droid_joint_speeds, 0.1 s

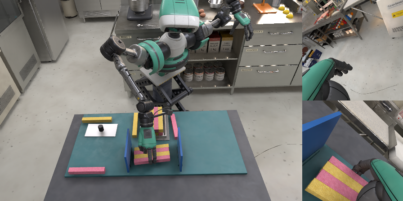R joints 8 130 -23 101 94 -34 57, 501 -563 48, 0 -1 -100, 78 -63 0, 77, tips 16 2 125, 24 93 125, 6 94 126, -10 41 57, -21 41 52. L joints 132 94 -63 133 -76 103 -139, 338 312 249, 0 0 -100, -100 0 0, 96, tips 15 12 123, 21 -106 124, 4 -106 125, -13 -107 122, -28 -104 102. Torso joints 161. Base. Camera 1005 -956 933, -58 47 -66, 66 75 -5

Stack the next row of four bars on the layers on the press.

[0.74, -0.10, -0.21, 0.16, 0.45, -0.18, -1.09, 0.36, 0.000, 0.000, 0.000, 0.000, 0.000, 0.000, 0.000, 0.000, 0.000, -0.009, 0.009, -0.008, 0.000, 0.000, 0.000, 0.00, -0.03, 0.01, -0.01, 0.00, 0.01, 0.02, 0.00, 0.000, 0.000, 0.000, 0.000, 0.000, 0.000, 0.000, 0.000, 0.000, 0.000, 0.000, 0.000, 0.000, 0.000, 0.000, -0.002, 0.000, 0.000, 0.00]
